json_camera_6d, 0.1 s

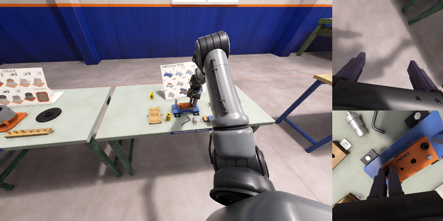R 202 -50 861, 0 73 68, -93 -25 27, 11. L -356 608 465, -15 48 87, 61 -65 46, 94. Base. Head -73 43. Camera 1506, 0 -73 -68
{"right": {"position": [0.202, -0.050, 0.861], "rotation": [-0.373, 0.636, -0.676, -0.928, -0.253, 0.274], "gripper": 0.011}, "left": {"position": [-0.356, 0.608, 0.465], "rotation": [-0.780, -0.594, 0.198, 0.608, -0.646, 0.461], "gripper": 0.094}, "base": [0.000, 0.000, 0.000], "head": [-1.278, 0.752]}

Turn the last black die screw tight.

{"right": {"position": [0.201, -0.051, 0.862], "rotation": [-0.610, 0.542, -0.579, -0.793, -0.418, 0.444], "gripper": 0.000}, "left": {"position": [-0.356, 0.608, 0.465], "rotation": [-0.780, -0.594, 0.198, 0.608, -0.646, 0.461], "gripper": 0.094}, "base": [0.000, 0.000, 0.000], "head": [-1.276, 0.752]}
